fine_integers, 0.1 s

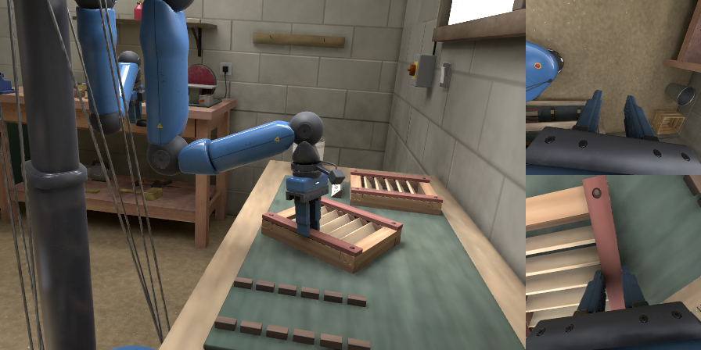R 280 -473 1001, 2 -14 -99, -99 -13 0, 28. L 313 503 1090, 16 20 -97, 76 60 25, 37. Base. Camera -377 -1051 1388, 63 72 -30, 76 -65 6
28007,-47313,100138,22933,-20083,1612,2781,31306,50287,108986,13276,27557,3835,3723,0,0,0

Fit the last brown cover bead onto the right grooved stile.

28020,-47313,100115,22931,-20079,1606,4281,31383,50230,109062,13279,27559,3850,3723,0,1,1
